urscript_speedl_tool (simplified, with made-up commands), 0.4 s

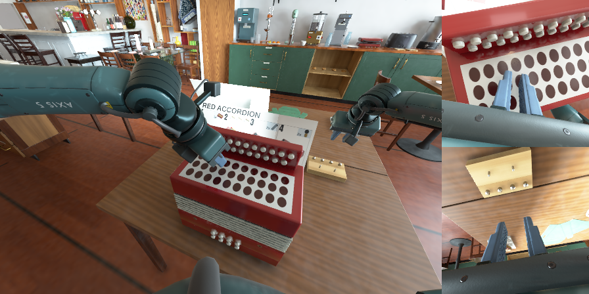R 426 339 486, 19 87 46, -93 0 38, 26. L -7 255 280, 37 87 34, 66 1 -75, 12. Base. Head -4 38. Camera 520, 0 62 79, 100 0 0

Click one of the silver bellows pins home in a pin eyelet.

right: speedl(in_tool([0.023, -0.002, 0.232, 0.00, 0.00, 0.00]), a=5)
right: rq_move(194)
left: speedl(in_tool([0.000, 0.000, 0.000, 0.00, 0.00, 0.00]), a=5)
left: rq_move(226)
set_base([0.000, 0.000, 0.000])
set_head([0.00, 0.00])
